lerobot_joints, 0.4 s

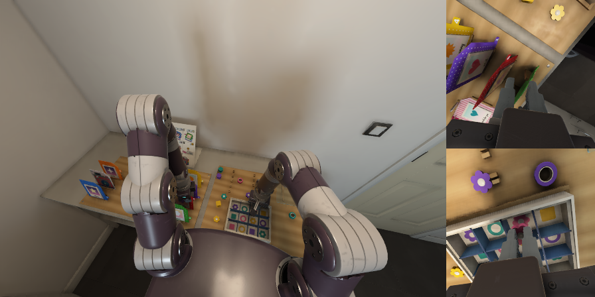R joints -19 23 60 86 1 11 25, 356 -86 907, 1 0 -100, -12 -99 -1, 10. L joints 14 29 2 148 6 0 -89, 284 246 1019, 1 0 -100, -93 -36 -1, 20. Torso joints 834. Base. Camera 20 18 1709, 65 14 -74, 21 -98 0
{"right_j1.pos": -19.0, "right_j2.pos": 22.8, "right_j3.pos": 59.7, "right_j4.pos": 86.4, "right_j5.pos": 0.8, "right_j6.pos": 10.6, "right_j7.pos": 25.1, "right_grip.pos": 11, "left_j1.pos": 14.2, "left_j2.pos": 29.2, "left_j3.pos": 2.1, "left_j4.pos": 147.9, "left_j5.pos": 5.8, "left_j6.pos": 0.4, "left_j7.pos": -88.9, "left_grip.pos": 21, "t1.pos": 834.2, "forward.pos": 0.0, "left.pos": 0.0, "turn_left.pos": 0.0}

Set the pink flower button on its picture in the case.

{"right_j1.pos": -19.1, "right_j2.pos": 27.8, "right_j3.pos": 60.4, "right_j4.pos": 83.0, "right_j5.pos": 0.9, "right_j6.pos": 8.5, "right_j7.pos": 25.3, "right_grip.pos": 0, "left_j1.pos": 14.2, "left_j2.pos": 29.3, "left_j3.pos": 2.1, "left_j4.pos": 147.8, "left_j5.pos": 5.8, "left_j6.pos": 0.5, "left_j7.pos": -88.9, "left_grip.pos": 21, "t1.pos": 834.1, "forward.pos": 0.0, "left.pos": 0.0, "turn_left.pos": 0.0}
